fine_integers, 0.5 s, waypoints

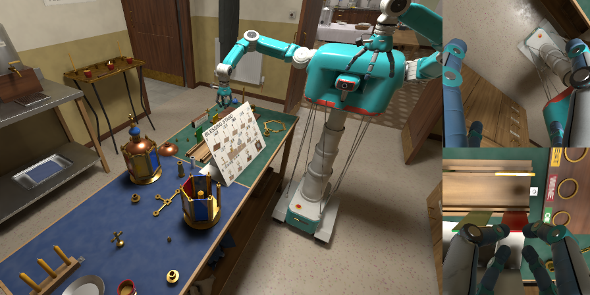R 348 -608 1014, 0 0 -100, -73 69 0, 24, tips 0 -19 123, 19 0 123, 0 19 123, -18 0 123. L 415 67 1358, 0 0 -100, 0 -100 0, 126, tips 0 73 123, 73 0 123, 0 -73 123, -73 0 123. Base. Camera 1431 54 1645, -68 -43 -60, -53 85 -1
34831,-60780,101411,12443,-28791,50,2432,0,-1909,12307,1874,0,12331,0,1862,12292,-1817,0,12317,41456,6702,135838,31403,9,-43,12610,0,7268,12314,7280,0,12308,0,-7278,12309,-7279,0,12308,0,0,0

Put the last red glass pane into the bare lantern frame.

35059,-57234,95542,12316,-28889,75,2479,0,-1950,12321,1941,0,12318,0,1893,12268,-1899,0,12294,41363,6706,135870,31403,8,-51,12610,0,7273,12311,7280,0,12308,0,-7278,12309,-7280,0,12308,0,0,0
